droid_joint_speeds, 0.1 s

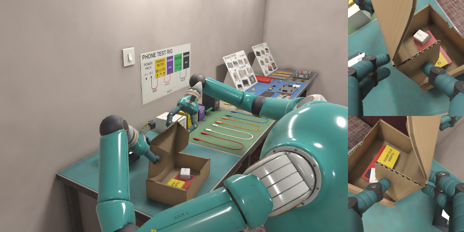R joints 76 59 -26 94 113 -82 7, 523 -105 177, -8 76 -64, 78 44 43, 45, tips 0 -32 146, 12 31 147, -12 30 146. L joints 67 53 -14 108 98 -82 28, 504 90 178, 8 -76 -64, -86 27 -43, 45, tips 0 32 146, 12 -30 146, -12 -31 146. Torso joints 400. Base. Camera -36 772 630, 52 -78 -35, -84 -55 -1

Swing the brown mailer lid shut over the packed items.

[-0.04, 0.02, 0.02, 0.06, 0.00, 0.02, 0.01, 0.64, 0.000, 0.000, 0.000, 0.000, 0.000, 0.000, 0.000, 0.000, 0.000, -0.04, 0.00, 0.00, 0.07, -0.02, 0.02, 0.03, 0.64, 0.000, 0.000, 0.000, 0.000, 0.000, 0.000, 0.000, 0.000, 0.000, 0.000, 0.000, 0.000, 0.00]
